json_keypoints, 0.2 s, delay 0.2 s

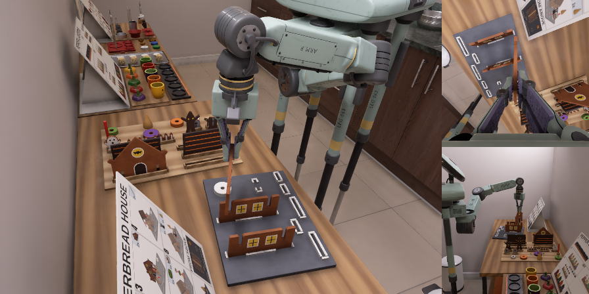R 714 199 229, -1 -1 -100, 70 -71 0, 7. Base. Camera 1081 579 618, -53 -61 -59, -77 64 3
{"arm": {"points": [715.5, 199.7, 349.4, 704.9, 208.2, 229.4, 723.9, 189.0, 229.4]}, "base": [0.0, 0.0, 0.000]}

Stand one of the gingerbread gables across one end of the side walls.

{"arm": {"points": [737.7, 243.5, 354.5, 725.3, 250.7, 234.5, 749.5, 236.4, 234.5]}}
